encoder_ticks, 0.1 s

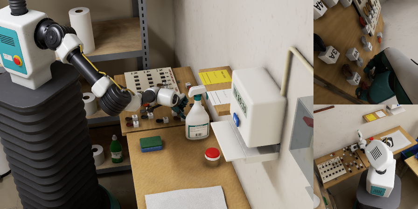R joints -28 59 97 55 -18 -39, 368 -521 863, 31 -35 -88, 80 60 4, 22, tips 15 21 125, 15 72 125, 6 44 74, -10 40 66, -21 39 59. Torso joints 454. Base. Camera -1058 -1338 2092, 67 46 -58, 53 -85 -5
1730,2714,3146,2673,1839,1606,22,15,21,125,15,72,125,6,44,74,-10,40,66,-21,39,59,454,0,0,2048

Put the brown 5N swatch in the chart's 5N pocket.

1762,2674,3121,2701,1818,1538,15,15,26,124,15,68,125,6,44,75,-10,41,65,-21,40,59,454,0,0,2048
